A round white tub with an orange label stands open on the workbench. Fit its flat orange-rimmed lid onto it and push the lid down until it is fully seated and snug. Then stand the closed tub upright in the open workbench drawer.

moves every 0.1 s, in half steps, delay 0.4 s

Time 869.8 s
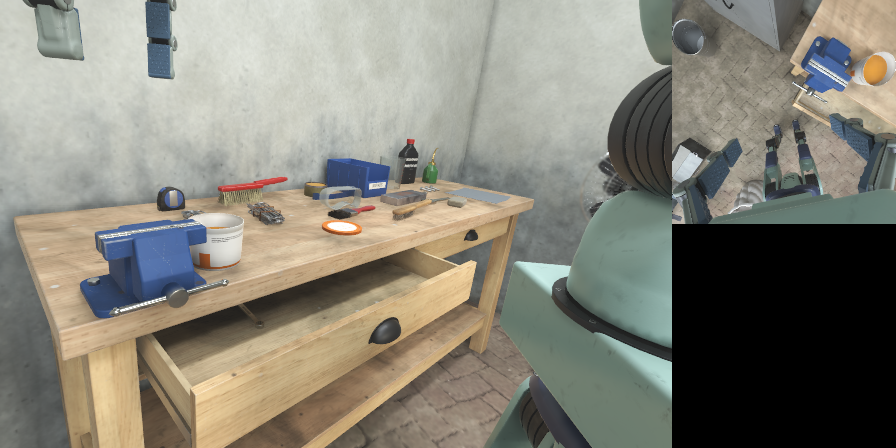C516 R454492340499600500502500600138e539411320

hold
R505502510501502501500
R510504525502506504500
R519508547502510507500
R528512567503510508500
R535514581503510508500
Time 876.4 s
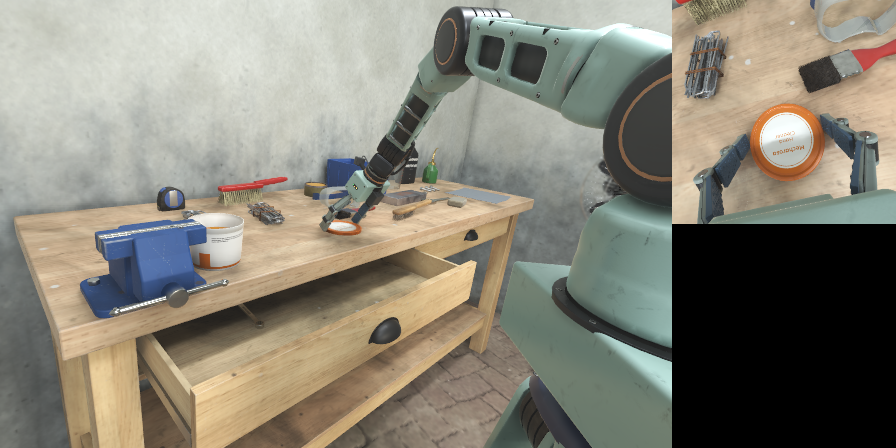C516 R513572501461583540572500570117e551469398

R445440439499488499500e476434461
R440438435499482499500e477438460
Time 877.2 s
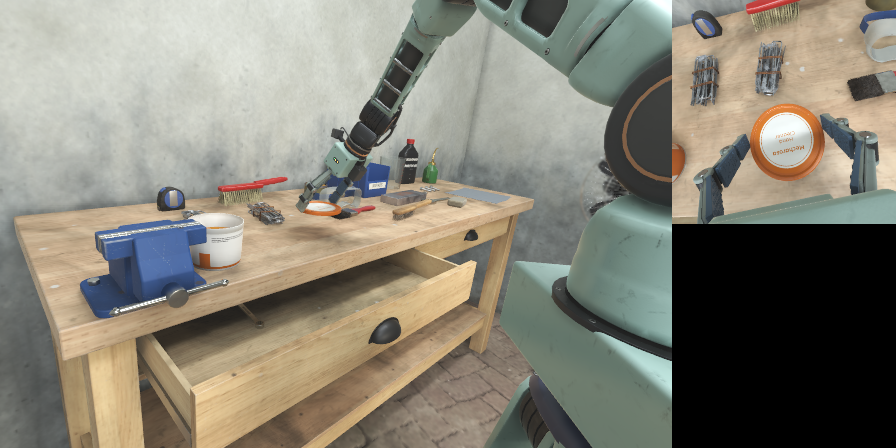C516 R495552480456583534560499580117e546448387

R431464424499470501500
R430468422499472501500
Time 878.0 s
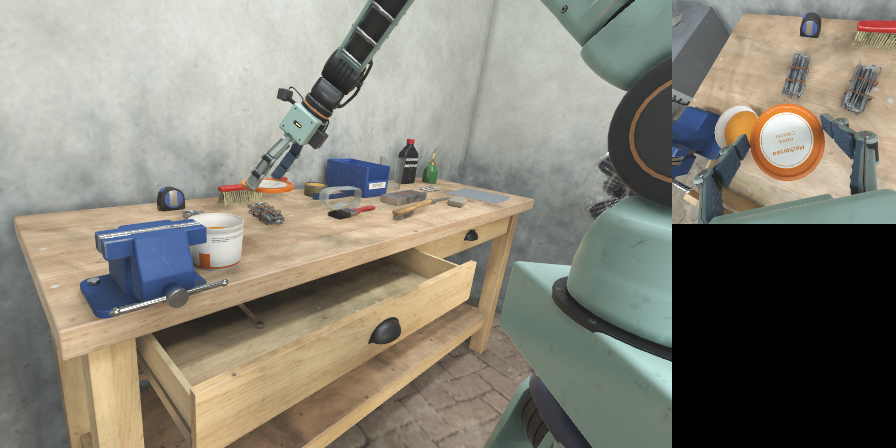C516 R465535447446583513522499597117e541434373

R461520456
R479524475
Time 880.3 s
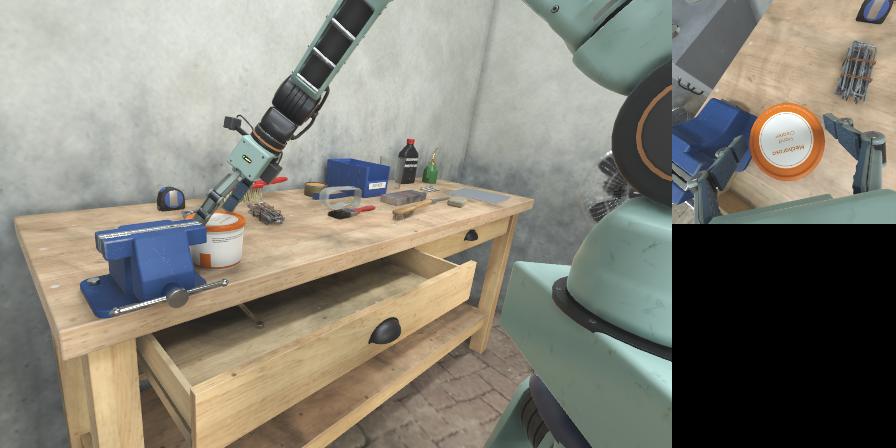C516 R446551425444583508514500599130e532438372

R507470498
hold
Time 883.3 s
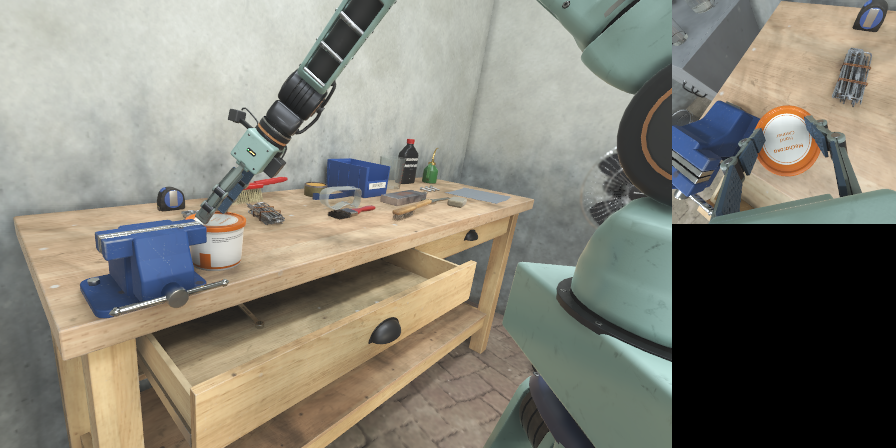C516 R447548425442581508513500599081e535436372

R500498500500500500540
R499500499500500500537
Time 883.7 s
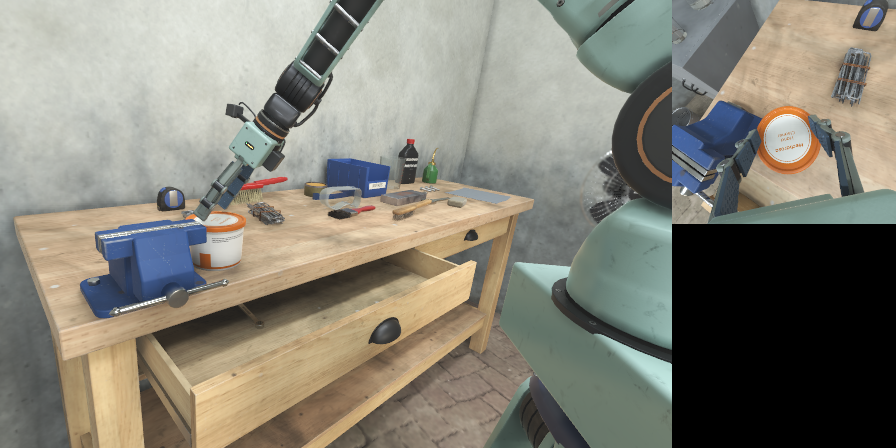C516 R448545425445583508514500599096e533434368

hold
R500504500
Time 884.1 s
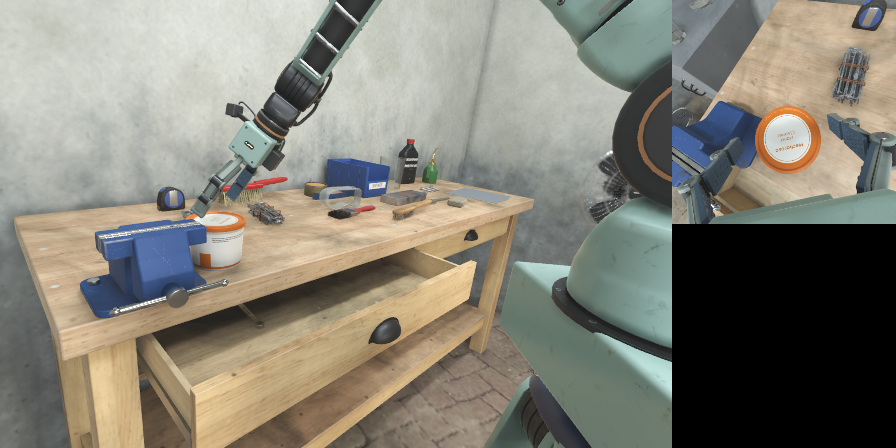C516 R447545425445583508514500599133e533434368

R510558498
R513574498
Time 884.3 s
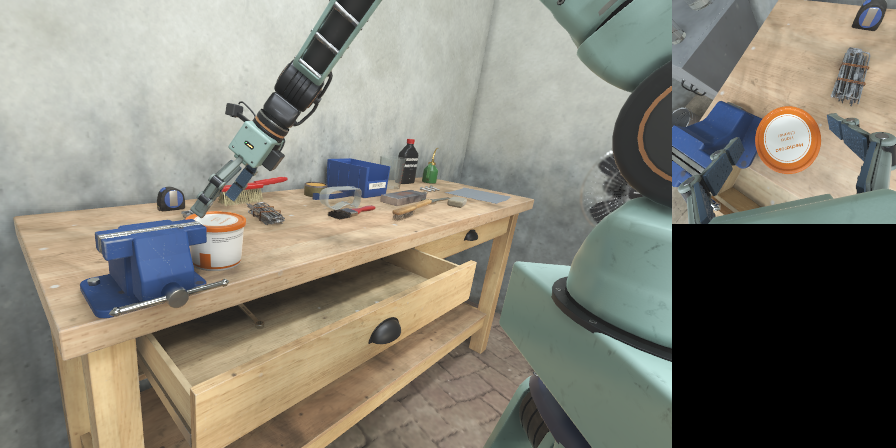C516 R447545425445583508514500599133e533434368

R510574498
R507564498
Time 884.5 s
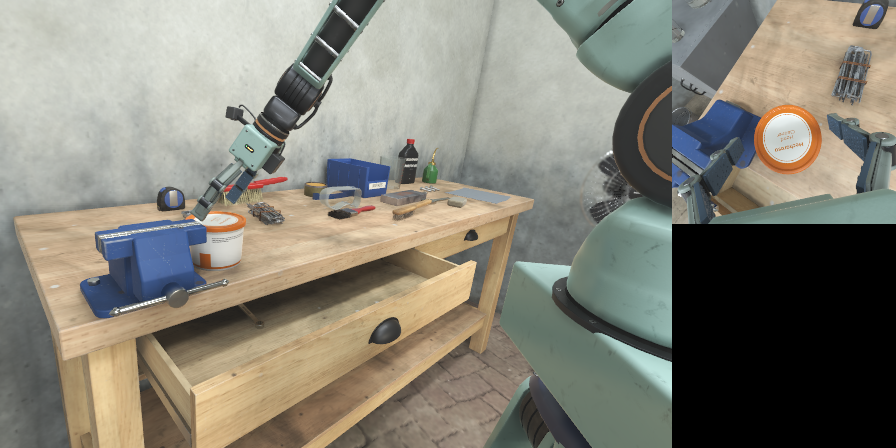C516 R448548425445583508514500599133e533435369

R504546498
R503530500
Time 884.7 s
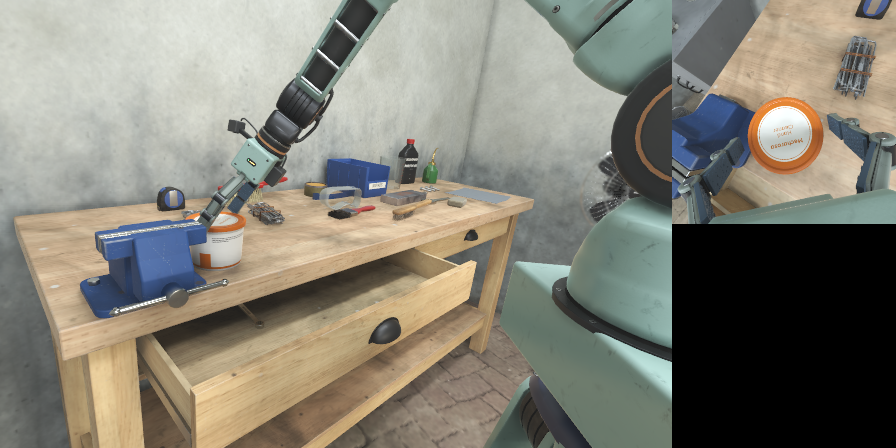C516 R449557425445583508514500599133e533439374

R501512501
hold
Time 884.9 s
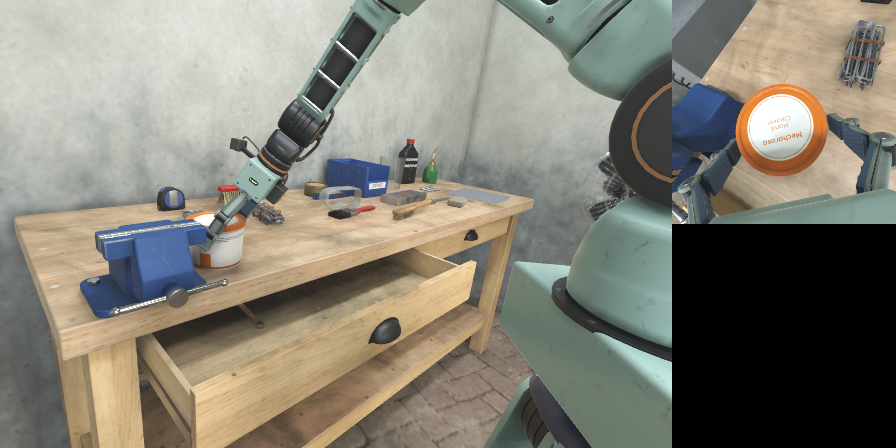C516 R450562425445583508514500599133e534442376

hold
R500500500500500500461
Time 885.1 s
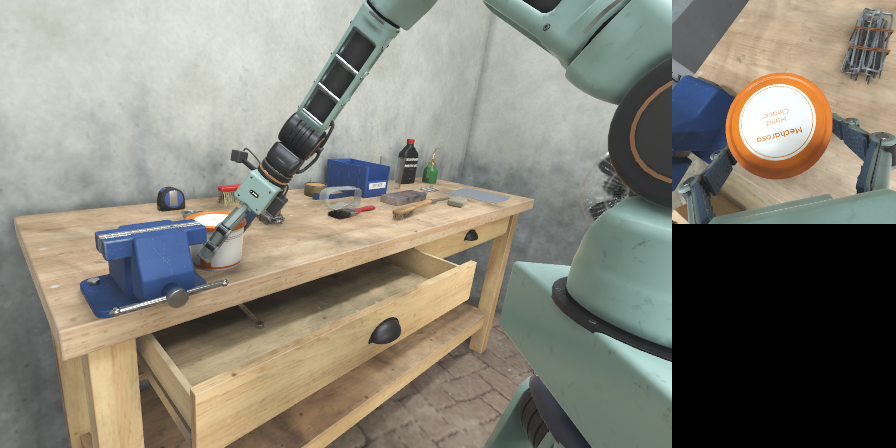C516 R450567425445583508514500599133e534445379

hold
hold
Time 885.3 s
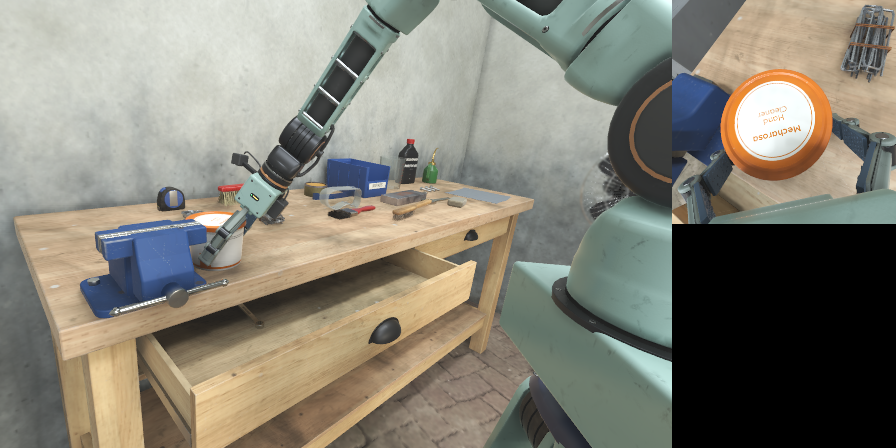C516 R450568425445583508514500599133e535446380

hold
hold
hold
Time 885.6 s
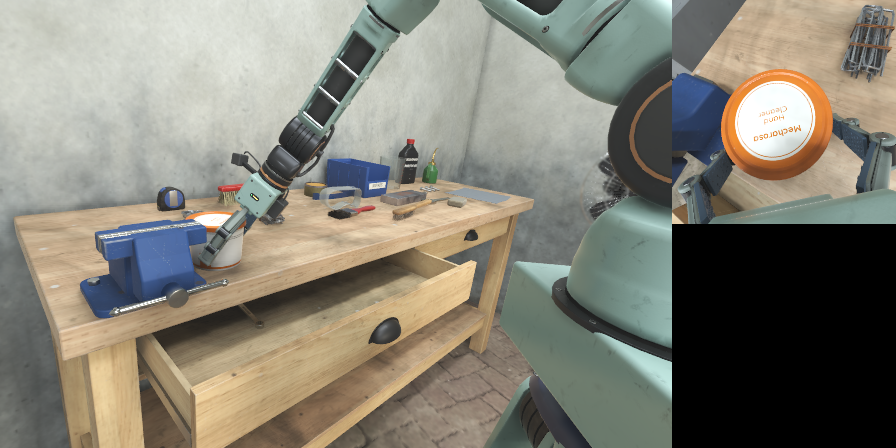C516 R450568425445583508514500599133e535446380

R499498499
R499488499
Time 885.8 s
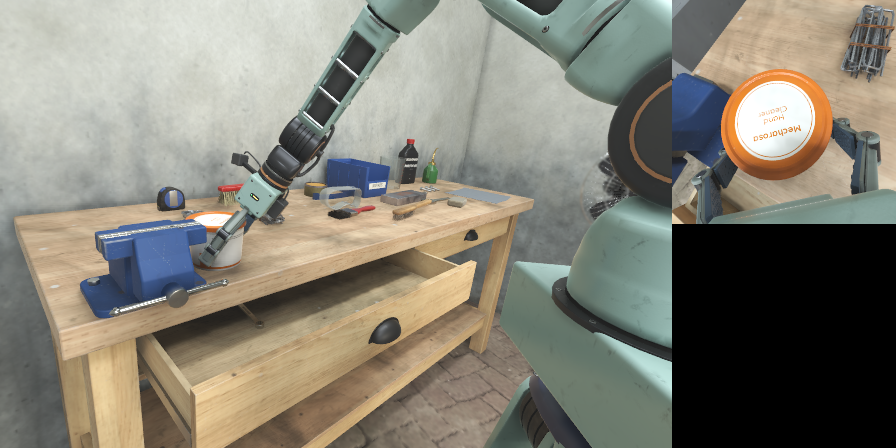C516 R450568425445583508514500599113e535446380

R499476499500500500490
R499464501
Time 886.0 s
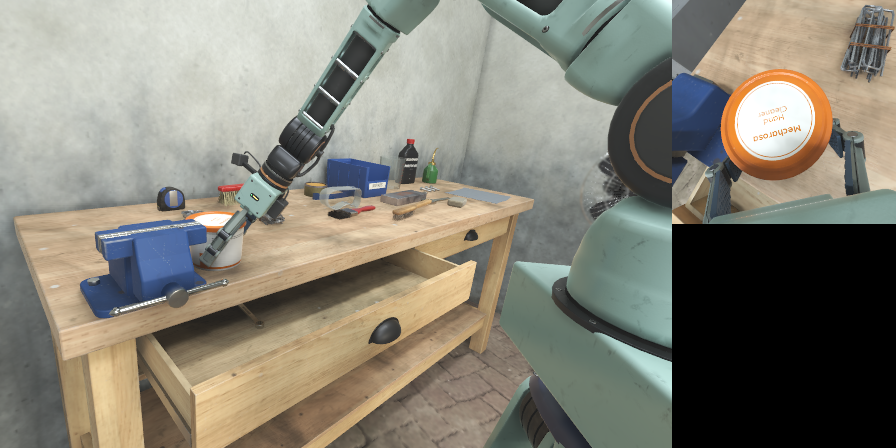C516 R450568425445583508514500599102e535446380

R500460503
R503468503
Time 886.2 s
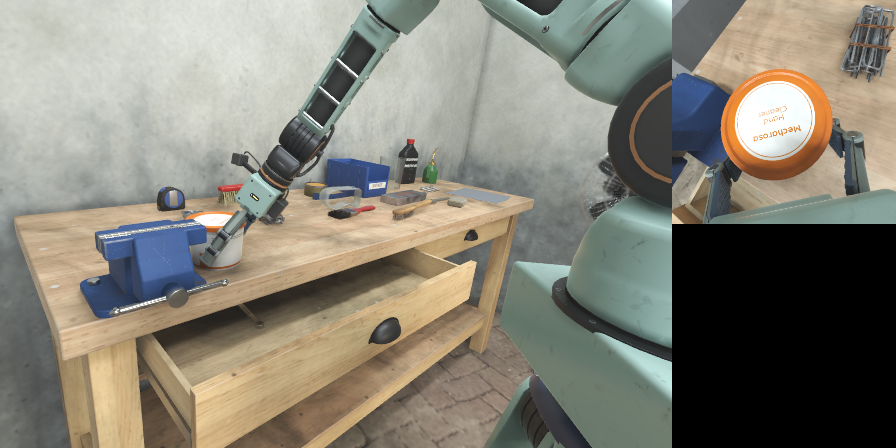C516 R450568425445583508514500599102e535446380

hold
hold
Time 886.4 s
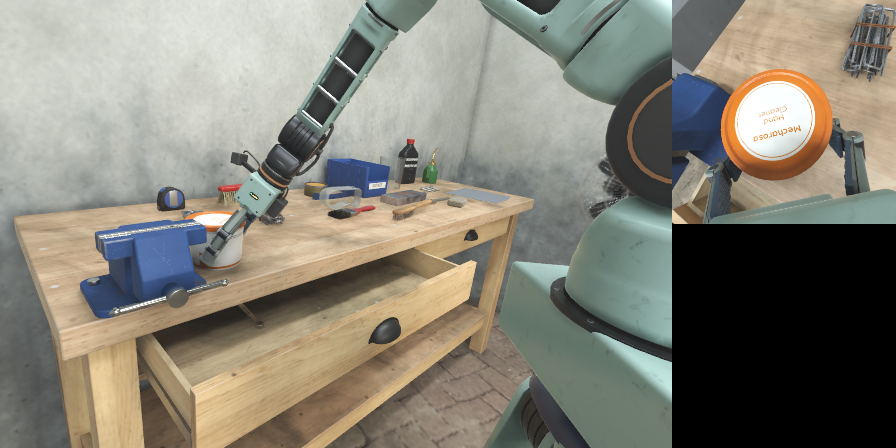C516 R450567424445583507514501599102e534445379

hold
R511492494501510501500
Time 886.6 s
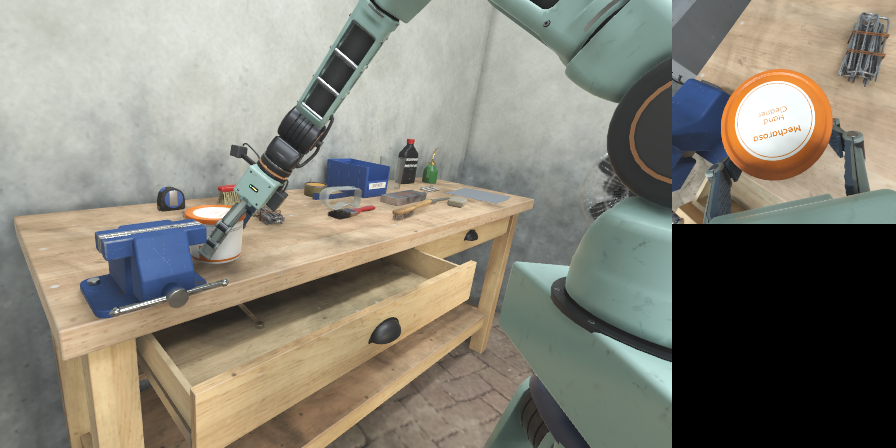C516 R450563425445583508514500599102e534443377

R523492486500520503500
R536490479500528503500
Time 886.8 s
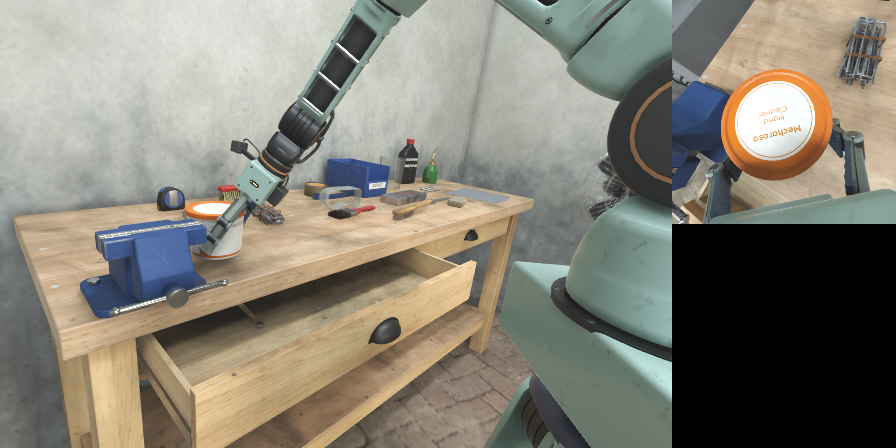C516 R450562425445583508514500599102e534442377

R547492475499532501500
R555494466497532500500
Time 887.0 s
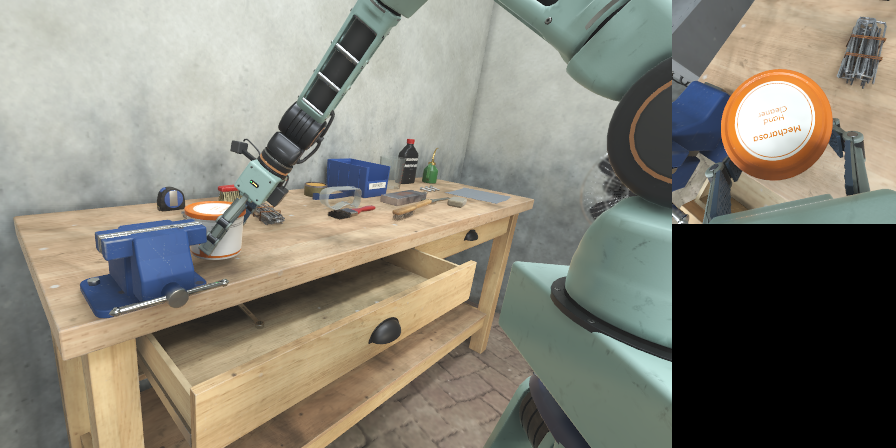C516 R450562425445583508515500599102e535441376

R562494462497532500500
R568492462500534500500
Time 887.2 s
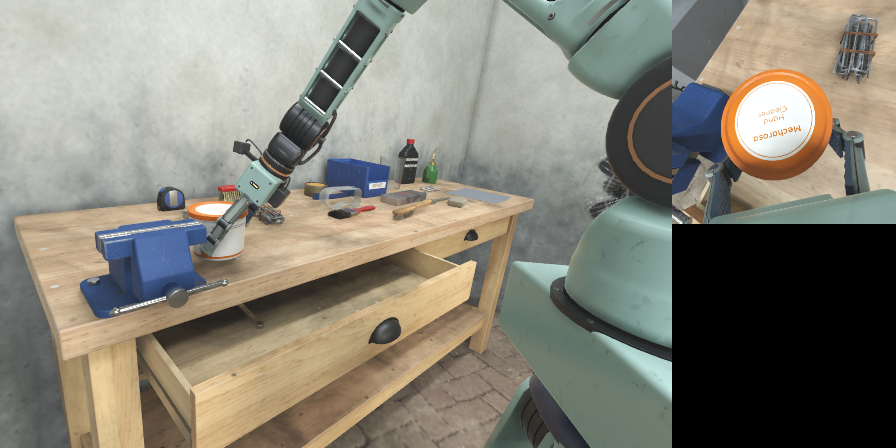C516 R452562423445583512521500598102e536440376

R565492462500534500500e573504524
R562492462499532501500e559502513
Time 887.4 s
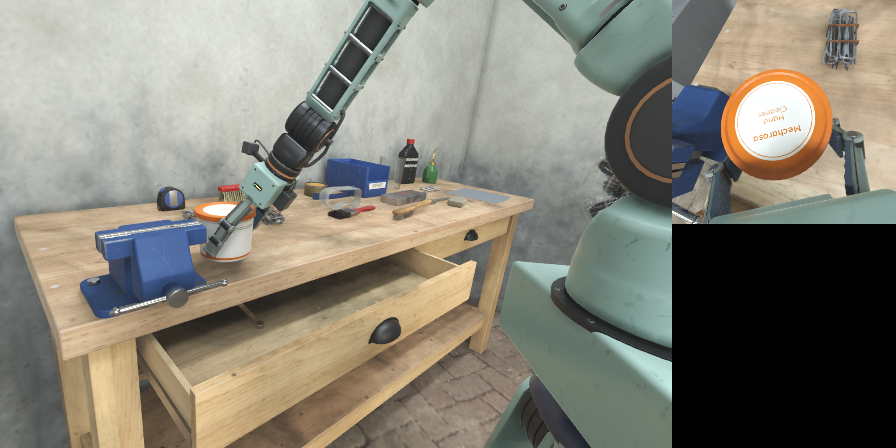C516 R457562421447583519534500594102e541437376

R561496463499528501500e543498504
R562504462499520501500e534504504
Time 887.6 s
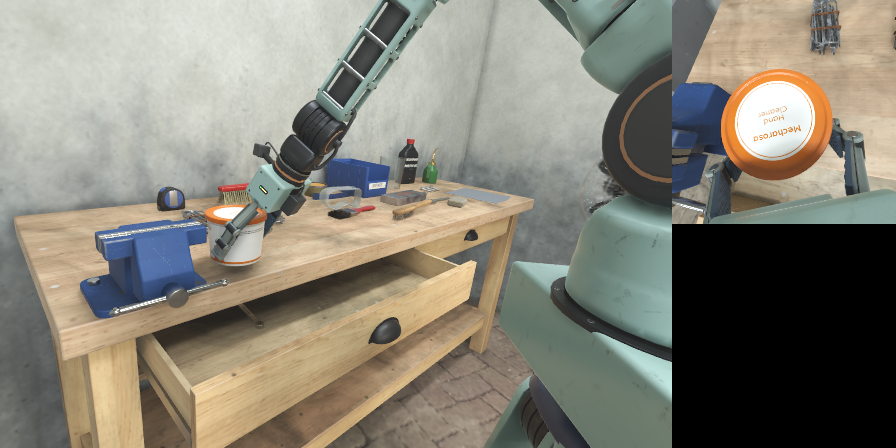C516 R464562417451583525546500589102e548435377

R559516462499514501500e529512510
R550534469e524534527
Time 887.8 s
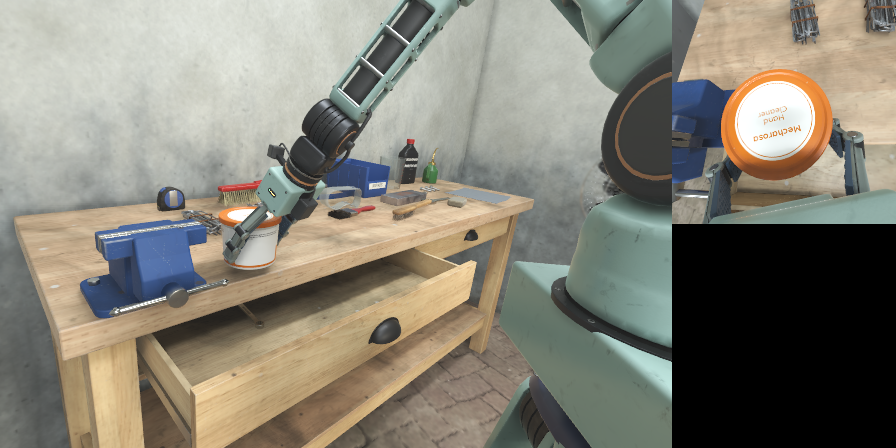C516 R471561413455583533558499582102e557435380

R539548476500502500500e516550539
R522560485e508566545
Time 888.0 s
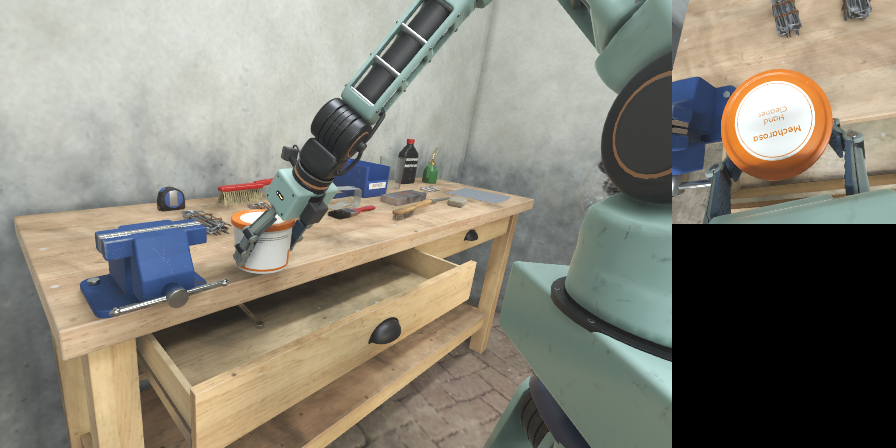C516 R478561409459583537567500574102e562435381

R511566491
R506566497
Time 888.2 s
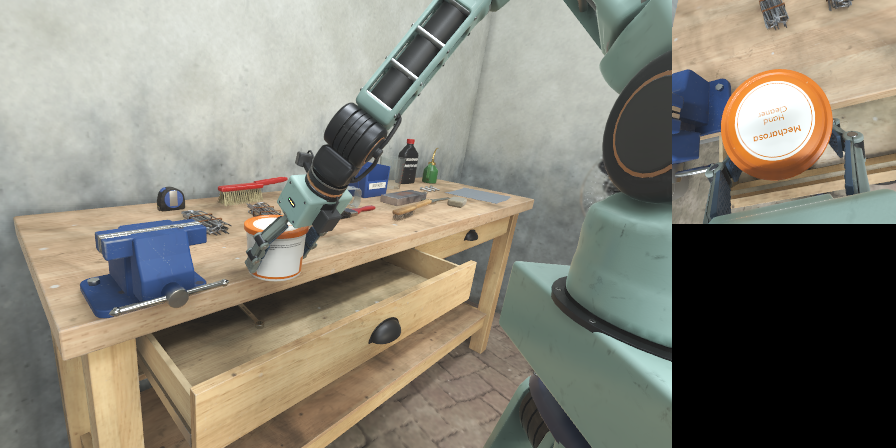C516 R485564404461583540572500570102e567438384

R503566497
R503564497e492578533
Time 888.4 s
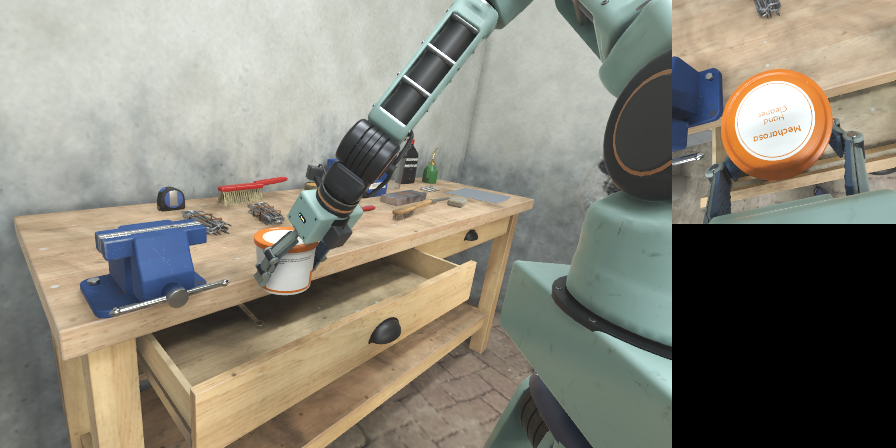C516 R488569403461583540572500570102e568441387

R501564496e496578529
R501560499e497572521
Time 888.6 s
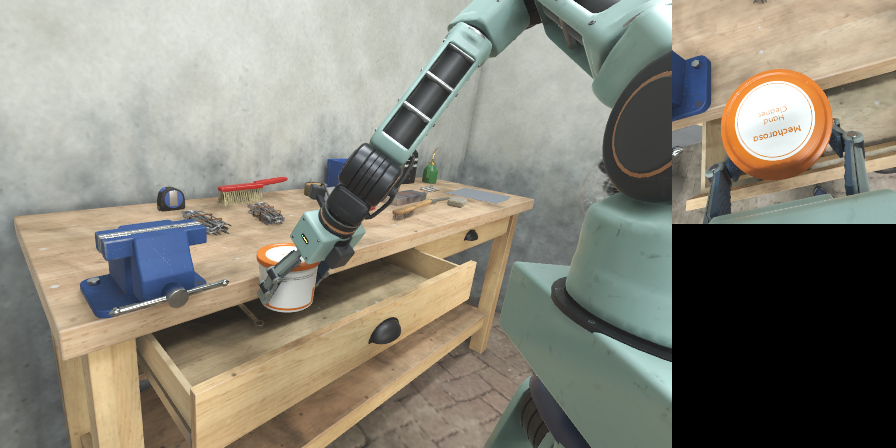C516 R489577402461583540572500570102e568450392

R501552499
R499536499
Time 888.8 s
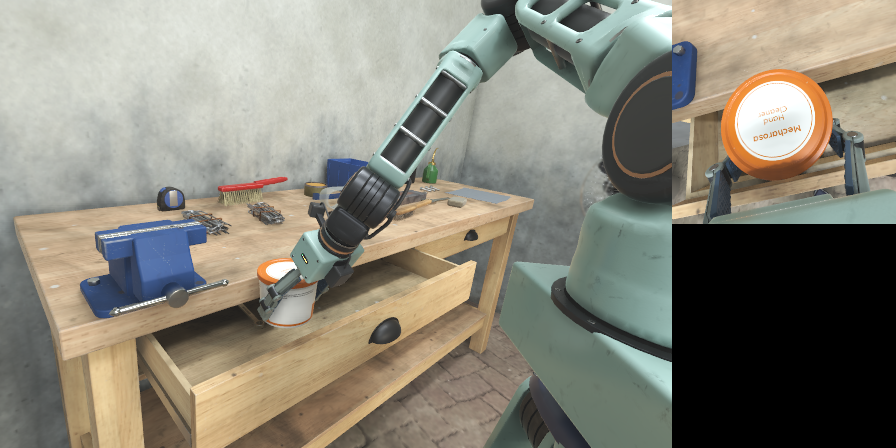C516 R490585402461583540572500570102e566458396

R499528501
R497518503
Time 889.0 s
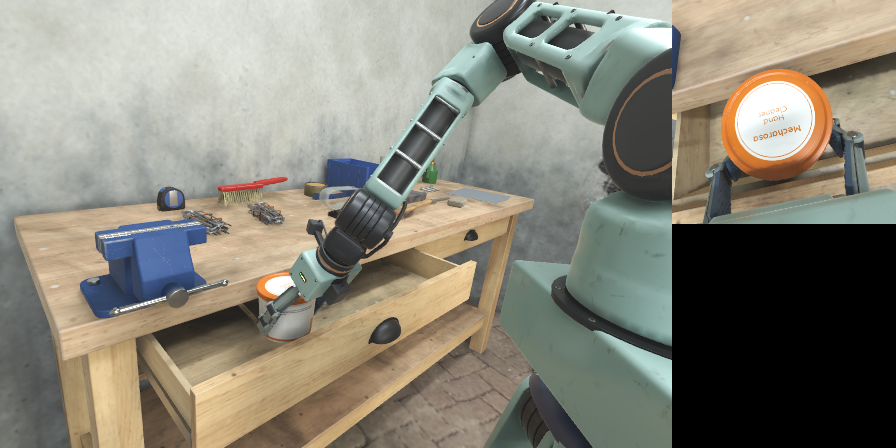C516 R490593402461583540572500570102e566467400

R499512501
R499510501
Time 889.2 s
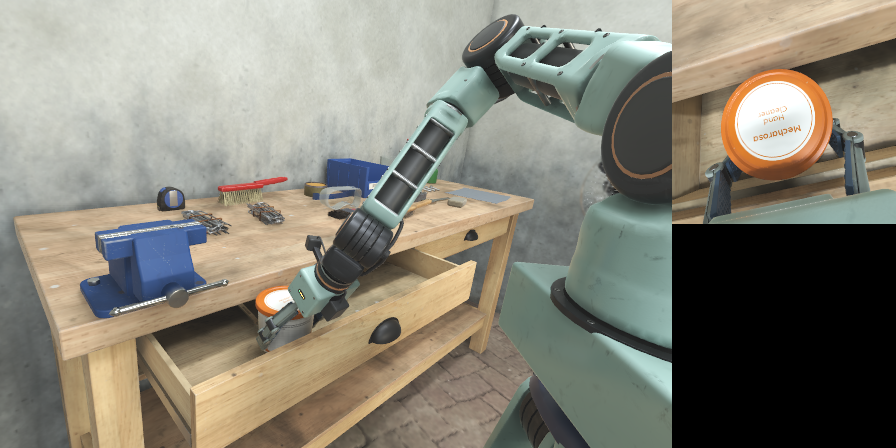C516 R489601402461583540572500570102e564476402

R497508503
R499508501
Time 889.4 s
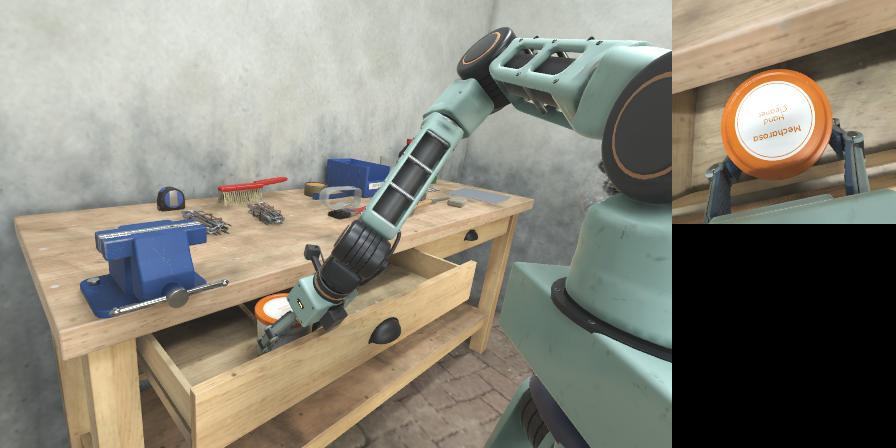C516 R489604403461583540572500570102e564478403

R500506497e503512503
R501500499e509508502
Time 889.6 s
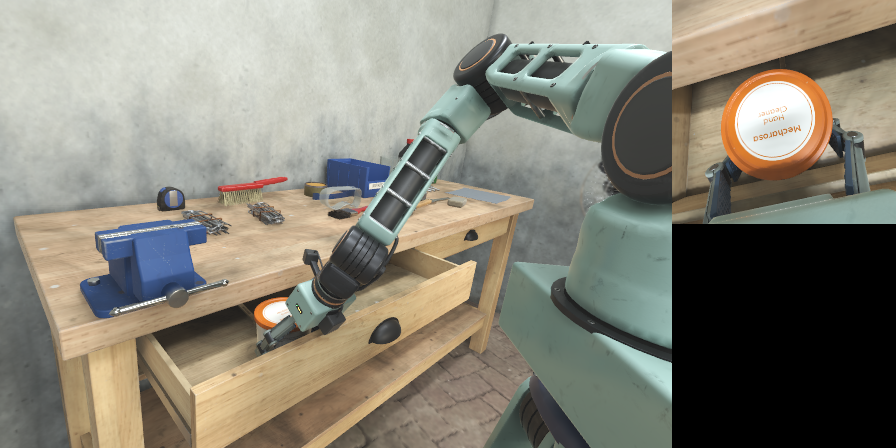C516 R489606403461583539572500570102e563479403

hold
hold
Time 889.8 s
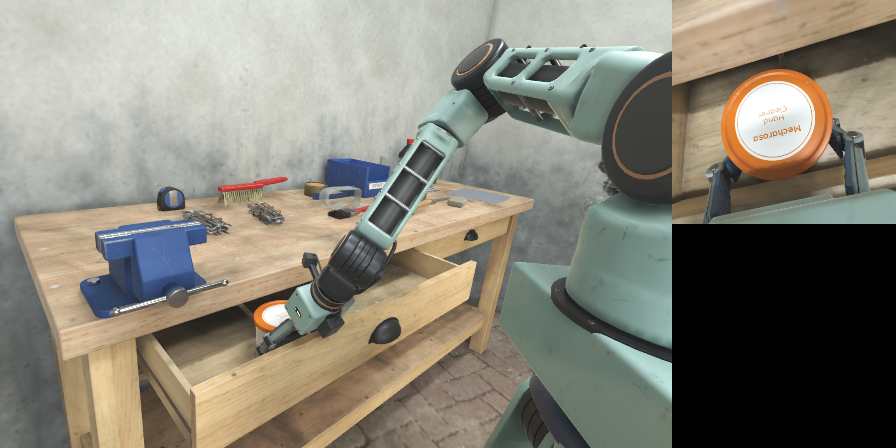C516 R488608403461583540572500570102e562481403

R501506499500500500536
hold
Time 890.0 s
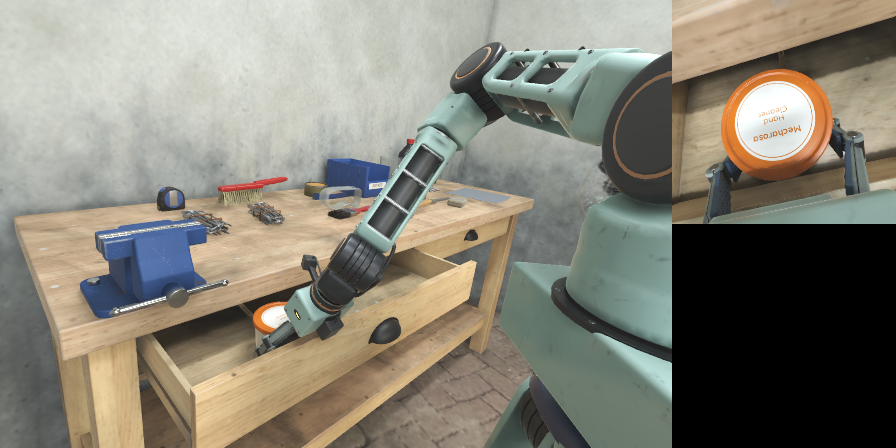C516 R488608403461583540572500570102e563482403

hold
hold
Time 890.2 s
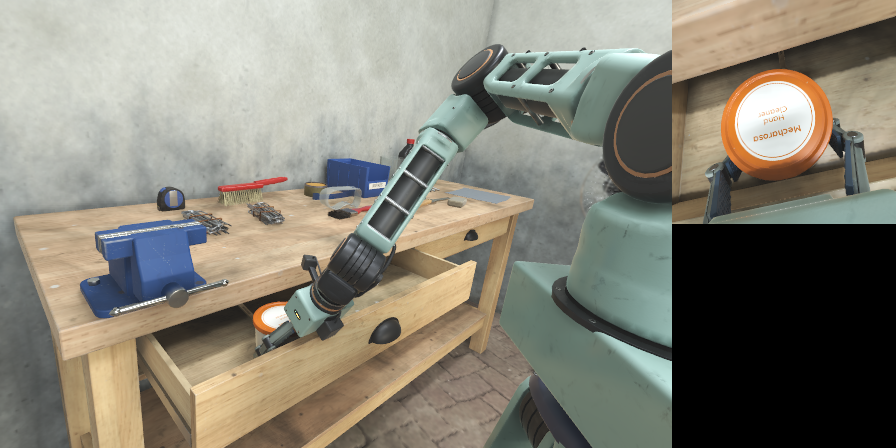C516 R488608403461583540572500570102e563482403

hold
hold
